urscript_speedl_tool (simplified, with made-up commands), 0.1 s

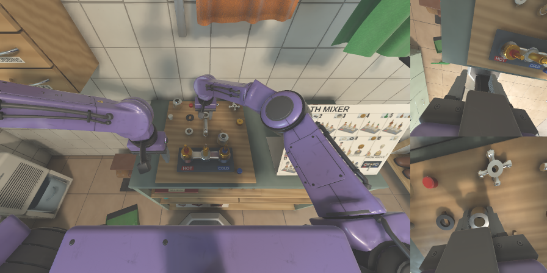R 2 600 509, 0 99 10, 100 0 -1, 39. L -157 466 215, 0 100 -1, 100 0 2, 51. Base. Head 0 57. Camera 629, 0 84 54, 100 0 0

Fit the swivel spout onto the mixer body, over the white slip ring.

right: speedl(in_tool([0.008, -0.001, -0.076, 0.00, 0.00, 0.00]), a=5)
right: rq_move(184)
left: speedl(in_tool([0.000, 0.000, 0.000, 0.00, 0.00, 0.00]), a=5)
left: rq_move(116)
set_base([0.000, 0.000, 0.00])
set_head([0.00, 0.00])
